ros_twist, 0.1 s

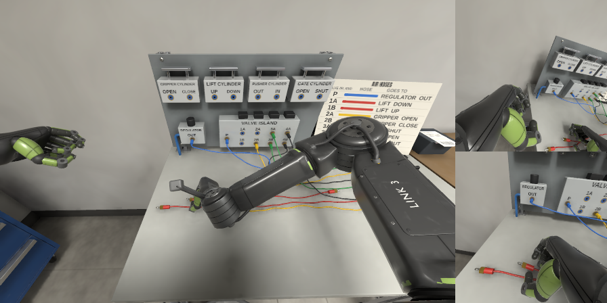R 412 104 879, 10 51 -86, 99 -17 2, 15, tips 17 26 107, 17 68 108, 6 44 74, -10 41 66, -22 39 59. L 409 351 1085, 14 -78 -61, -98 -17 -1, 15, tips 17 -25 106, 17 -68 108, 7 -43 74, -10 -40 66, -21 -39 60. Base. Camera 106 1 1342, 76 -1 -65, -2 -100 0

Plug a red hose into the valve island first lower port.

right_twist: {linear: {x: 0.009, y: -0.001, z: -0.015}, angular: {x: 0.00, y: 0.00, z: 0.00}}
right_gripper: {position: 0.015}
right_thumb: {thumb_x: 0.000, thumb_y: 0.000, thumb_z: 0.000}
right_index: {index_x: 0.000, index_y: 0.000, index_z: 0.000}
right_middle: {middle_x: 0.000, middle_y: 0.000, middle_z: 0.000}
right_ring: {ring_x: 0.000, ring_y: 0.000, ring_z: 0.000}
right_little: {little_x: 0.000, little_y: 0.000, little_z: 0.000}
left_twist: {linear: {x: 0.000, y: 0.000, z: 0.000}, angular: {x: 0.00, y: 0.00, z: 0.00}}
left_gripper: {position: 0.015}
left_thumb: {thumb_x: 0.000, thumb_y: 0.000, thumb_z: 0.000}
left_index: {index_x: 0.000, index_y: 0.000, index_z: 0.000}
left_middle: {middle_x: 0.000, middle_y: 0.000, middle_z: 0.000}
left_ring: {ring_x: 0.000, ring_y: 0.000, ring_z: 0.000}
left_little: {little_x: 0.000, little_y: 0.000, little_z: 0.000}
cmd_vel: {linear: {x: 0.000, y: 0.000}, angular: {z: 0.00}}
